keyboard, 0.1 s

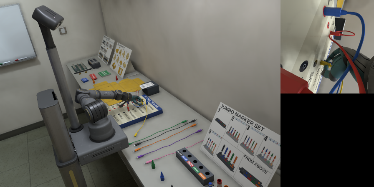R -113 926 1653, 72 64 -26, 35 0 94, 4, tips 13 28 90, 15 51 93, 6 37 53. Base. Camera 981, -6 45 89, 99 14 0

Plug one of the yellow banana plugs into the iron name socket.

> a8 r11 w2 z7 thumb 0 -3 1 index -1 6 -1 middle 0 0 1
